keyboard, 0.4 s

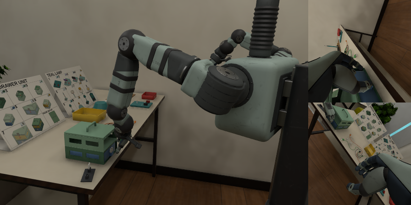R 257 228 1214, -1 100 0, -100 -1 8, 33, tips 13 17 104, 17 62 106, 3 62 105, -11 62 102. L -125 472 932, -38 91 17, -27 6 -96, 20, tips 12 -17 104, 13 -61 105, 5 -37 63, -9 -34 55. Base. Camera 1323, 1 27 96, 100 -4 0

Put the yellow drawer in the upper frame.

R> a1 f2 w2 thumb 0 -1 0 middle 0 1 0 ring 0 1 0 L> r2 s2 x1
